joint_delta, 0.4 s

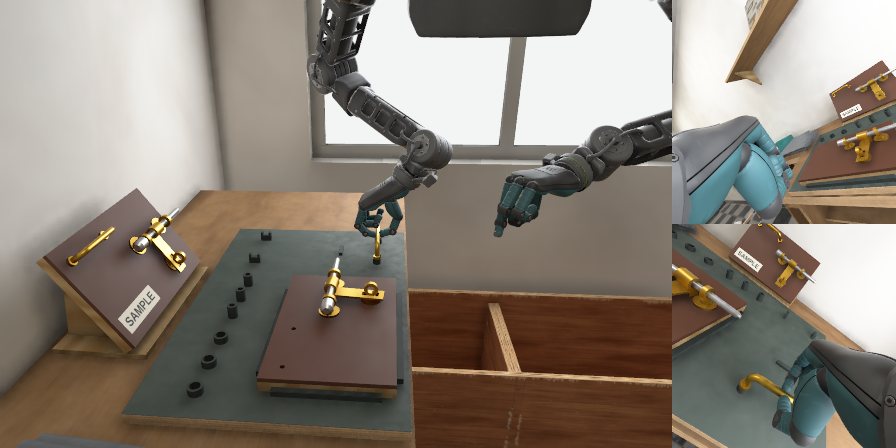R joints -45 19 -35 120 -40 -99 133, 96 -220 52, 0 0 -100, 1 -100 0, 0, tips 18 35 106, 19 55 107, 7 43 73, -10 40 66. L joints 9 46 -65 119 -23 -14 52, 347 -15 191, 34 -47 -82, -46 67 -58, 0, tips 21 -44 81, 18 -47 124, 6 -44 74, -10 -40 67. Torso joints 571. Camera 1132 -194 547, -91 -10 -41, -10 99 -2

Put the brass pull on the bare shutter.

R487506501543493476482501t502519490i504483489m500500496r500500495 Lt500500500i499499500m500501500r500500500
